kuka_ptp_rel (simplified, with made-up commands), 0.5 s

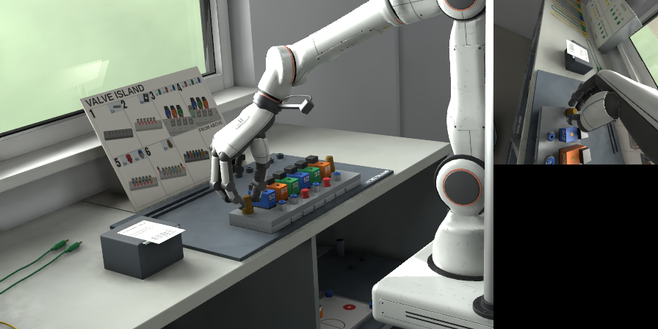R joints -7 -5 122 21 51 -90, 506 144 77, 4 -11 -99, 50 86 -8, 17, tips 22 47 177, 34 85 178, 9 85 178, -14 57 94, -30 56 85. Torso joints 403. Base. Camera -564 1422 656, 61 -74 -29, -78 -62 -8

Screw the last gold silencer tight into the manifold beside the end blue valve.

PTP_REL {A1 0.20, A2 -0.01, A3 0.11, A4 0.60, A5 0.13, A6 -0.79}
GRIP(8.9)
SET_thumb({thumb_x 0.0, thumb_y -3.1, thumb_z -0.7})
SET_index({index_x 0.1, index_y -9.9, index_z 0.3})
SET_middle({middle_x 1.0, middle_y -2.7, middle_z 0.3})
